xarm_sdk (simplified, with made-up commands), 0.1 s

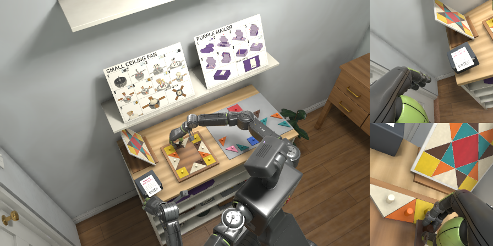R 626 -3 886, 0 -1 -100, 64 77 -1, 7, tips 15 35 125, 24 57 126, 6 57 126, -10 42 60, -21 40 54. L 310 399 1124, -1 -1 -100, -100 0 1, 96, tips 15 12 123, 21 -106 124, 4 -106 125, -13 -107 122, -28 -104 102. Base. Camera -173 638 2400, 46 -41 -79, -72 -70 -5
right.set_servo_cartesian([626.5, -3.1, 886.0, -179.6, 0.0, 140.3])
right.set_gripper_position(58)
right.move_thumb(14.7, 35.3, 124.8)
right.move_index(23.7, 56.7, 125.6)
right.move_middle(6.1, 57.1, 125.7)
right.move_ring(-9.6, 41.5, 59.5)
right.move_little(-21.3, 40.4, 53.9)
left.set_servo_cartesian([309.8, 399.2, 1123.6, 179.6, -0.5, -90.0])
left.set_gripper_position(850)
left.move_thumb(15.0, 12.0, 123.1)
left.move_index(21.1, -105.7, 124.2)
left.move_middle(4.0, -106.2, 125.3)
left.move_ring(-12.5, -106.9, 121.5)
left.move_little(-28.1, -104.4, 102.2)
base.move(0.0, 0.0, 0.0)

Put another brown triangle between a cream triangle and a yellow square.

right.set_servo_cartesian([626.6, -4.5, 879.3, -179.5, 0.0, 140.3])
right.set_gripper_position(0)
right.move_thumb(14.9, 41.1, 123.4)
right.move_index(23.0, 53.6, 124.7)
right.move_middle(5.9, 53.4, 124.0)
right.move_ring(-9.7, 41.5, 59.6)
right.move_little(-20.9, 39.9, 53.5)
left.set_servo_cartesian([309.9, 399.5, 1123.5, 179.6, -0.4, -89.9])
